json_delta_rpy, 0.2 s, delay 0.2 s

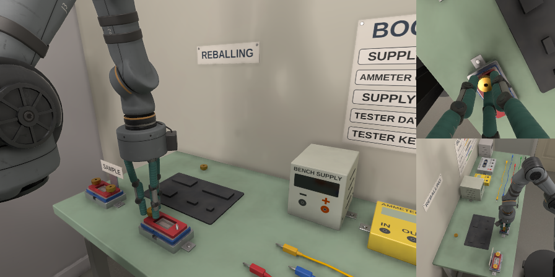R 453 26 55, 0 0 -100, 98 22 0, 24. Base. Camera 146 -393 384, 74 59 -31, 61 -79 -4

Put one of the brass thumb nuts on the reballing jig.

{"arm": {"position": {"x": -0.2, "y": -0.5, "z": -0.1}, "rotation": {"roll": 0.7, "pitch": 0.3, "yaw": -22.2}, "grip": 0.17}}
